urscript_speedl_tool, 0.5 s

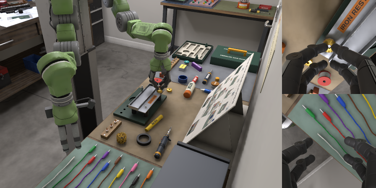R -221 558 572, 0 100 0, 33 0 -94, 56, tips 18 -36 147, 18 36 147, -18 36 147, -18 -36 146. L 89 603 974, 0 100 6, -100 1 -8, 5, tips 17 11 148, 18 -10 146, -18 -10 147, -18 10 147. Base. Camera 1551, 0 56 83, 100 -1 0

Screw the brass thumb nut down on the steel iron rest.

speedl(in_tool([0.001, 0.001, 0.000, 0.00, 0.00, 0.00]), a=5) # right
rq_move(143) # right
set_thumb([0.000, 0.000, 0.000]) # right
set_index([0.000, 0.000, 0.000]) # right
set_middle([0.000, 0.000, 0.000]) # right
set_ring([0.000, 0.000, 0.000]) # right
speedl(in_tool([-0.001, 0.003, -0.026, -0.02, 0.00, -0.21]), a=5) # left
rq_move(243) # left
set_thumb([0.000, 0.000, 0.000]) # left
set_index([0.000, 0.001, 0.002]) # left
set_middle([0.000, 0.000, 0.000]) # left
set_ring([0.000, 0.000, 0.000]) # left
set_base([0.000, 0.000, 0.000])
